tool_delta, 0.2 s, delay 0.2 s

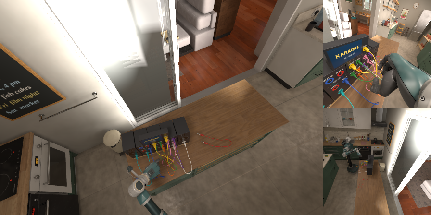R -205 1019 201, -12 88 46, 84 -16 51, 15, tips 17 26 106, 17 68 108, 6 43 74, -10 40 66, -21 39 59. Base. Camera 2213, -12 84 53, 99 14 0

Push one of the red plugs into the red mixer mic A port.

R500501500500500500501t500500500i500500500m500500500r500500500l500500500 B501486504
